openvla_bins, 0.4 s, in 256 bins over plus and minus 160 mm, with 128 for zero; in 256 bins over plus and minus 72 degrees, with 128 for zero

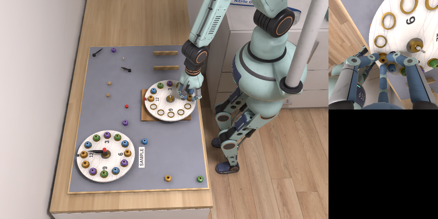R 108 -59 1351, -1 60 80, -62 -63 46, 23, tips 0 -20 146, 15 9 146, -18 11 146. Base. Camera 1126, 0 -59 -81

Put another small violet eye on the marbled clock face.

111 100 116 128 128 128 79 128 122 128 135 132 128 124 130 128 128 128 128
